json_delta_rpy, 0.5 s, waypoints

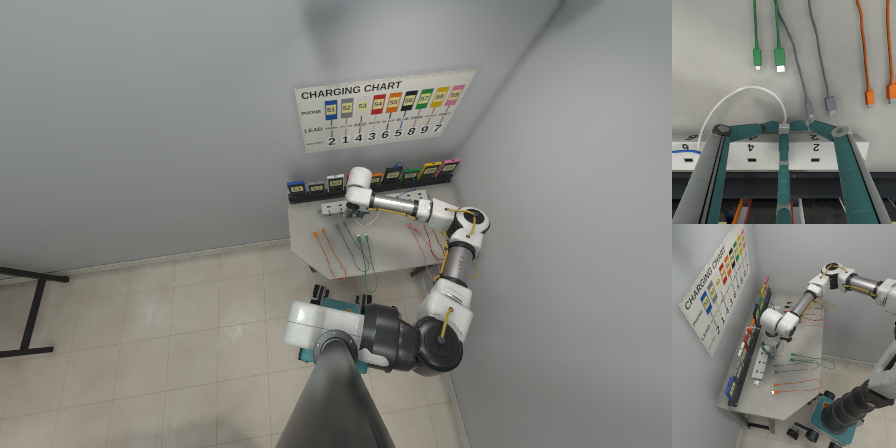R 494 18 40, 0 0 -100, 17 99 0, 14, tips 0 -14 199, 12 8 199, -10 6 199. Base. Camera 38 6 1080, 35 7 -93, 20 -98 0

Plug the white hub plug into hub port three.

{"arm": {"position": {"x": 16.3, "y": 5.0, "z": 8.0}, "rotation": {"roll": 1.3, "pitch": -3.5, "yaw": 0.0}, "grip": 0.00, "thumb": {"thumb_x": 0.0, "thumb_y": 4.0, "thumb_z": -0.9}, "index": {"index_x": -3.9, "index_y": -5.6, "index_z": -2.0}, "middle": {"middle_x": 0.7, "middle_y": 0.1, "middle_z": -1.1}}, "base": {"forward": 0.0, "left": 0.1, "turn_left": 0.0}}
